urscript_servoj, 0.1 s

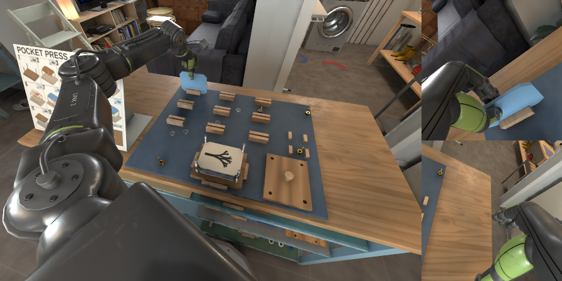R joints 114 45 -77 111 83 -97 65, 457 -158 296, 0 0 -100, 100 0 0, 96, tips 15 -12 123, 21 106 124, 4 106 125, -13 107 122, -28 104 102. L joints 88 65 -84 66 72 -60 26, 588 541 95, 0 0 -100, -93 -38 0, 0, tips 15 -38 124, 24 -53 125, 7 -53 125, -10 -41 59, -21 -40 53. Torso joints 320. Base. Head 38 50. Camera 83 48 483, 50 39 -77, 61 -79 0
servoj([1.9880, 0.7783, -1.3357, 1.9322, 1.4441, -1.6959, 1.1270]) # right
rq_move(0) # right
set_thumb([0.015, -0.012, 0.123]) # right
set_index([0.021, 0.106, 0.124]) # right
set_middle([0.004, 0.106, 0.125]) # right
set_ring([-0.013, 0.107, 0.122]) # right
set_little([-0.028, 0.104, 0.102]) # right
servoj([1.5383, 1.1341, -1.4654, 1.1473, 1.2555, -1.0443, 0.4613]) # left
rq_move(254) # left
set_thumb([0.015, -0.038, 0.124]) # left
set_index([0.024, -0.053, 0.125]) # left
set_middle([0.007, -0.053, 0.125]) # left
set_ring([-0.010, -0.041, 0.059]) # left
set_little([-0.021, -0.040, 0.053]) # left
set_torso([0.320])
set_base([0.000, 0.000, 0.0000])
set_head([0.6569, 0.8775])

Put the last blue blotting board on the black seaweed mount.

servoj([1.5582, 1.1312, -1.4559, 1.1424, 1.2568, -1.0711, 0.4505]) # left
rq_move(255) # left
set_thumb([0.016, -0.050, 0.120]) # left
set_index([0.022, -0.046, 0.122]) # left
set_middle([0.006, -0.048, 0.122]) # left
set_ring([-0.010, -0.042, 0.057]) # left
set_little([-0.021, -0.040, 0.052]) # left
set_base([0.000, 0.000, -0.0002])
